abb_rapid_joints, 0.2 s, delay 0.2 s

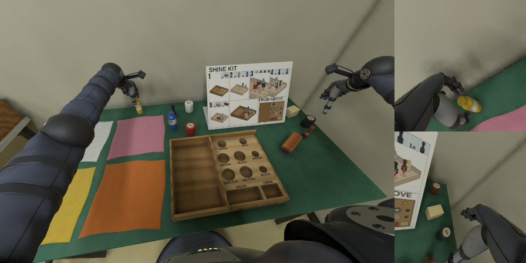R joints 35 84 -25 80 -116 68 -146, 500 -669 162, 0 0 -100, 77 -64 0, 96, tips 15 -12 123, 21 106 124, 4 106 125, -13 107 122, -28 104 102. L joints 81 4 -55 18 47 -55 13, 811 177 95, 0 0 -100, -100 0 0, 46, tips 15 -16 124, 24 -77 125, 6 -77 125, -10 -40 66, -21 -39 59. Torso joints 635. Base. Head -12 49. Camera 127 -16 544, 65 -14 -75, -21 -98 0
T_ROB_R: MoveAbsJ [35.3,84.2,-25.3,79.6,-116.4,67.8,-145.7], vmax, fine, tool0;
T_ROB_R: g_MoveTo 96.0;
T_ROB_R: Set_thumb [14.9,-12.0,123.1];
T_ROB_R: Set_index [21.1,105.6,124.2];
T_ROB_R: Set_middle [3.9,106.3,125.3];
T_ROB_R: Set_ring [-12.5,106.7,121.6];
T_ROB_R: Set_little [-28.2,104.4,102.2];
T_ROB_L: MoveAbsJ [81.0,4.0,-54.7,17.6,46.8,-55.0,12.7], vmax, fine, tool0;
T_ROB_L: g_MoveTo 45.6;
T_ROB_L: Set_thumb [15.0,-16.4,124.1];
T_ROB_L: Set_index [23.5,-77.2,125.5];
T_ROB_L: Set_middle [5.8,-76.8,125.3];
T_ROB_L: Set_ring [-9.9,-40.0,66.2];
T_ROB_L: Set_little [-20.9,-39.4,59.3];
Set_torso [634.7];
Set_base [0.0,0.0,0.0];
Set_head [-12.1,48.5];

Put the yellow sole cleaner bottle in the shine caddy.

T_ROB_R: MoveAbsJ [35.3,84.1,-25.3,79.5,-116.5,67.8,-145.8], vmax, fine, tool0;
T_ROB_L: MoveAbsJ [81.0,4.0,-54.8,17.6,46.7,-54.9,12.8], vmax, fine, tool0;
T_ROB_L: g_MoveTo 37.2;
T_ROB_L: Set_thumb [15.0,-21.4,124.1];
T_ROB_L: Set_index [23.5,-72.2,125.5];
T_ROB_L: Set_middle [5.8,-71.8,125.3];
T_ROB_L: Set_ring [-9.9,-40.0,65.9];
T_ROB_L: Set_little [-21.4,-39.4,59.3];
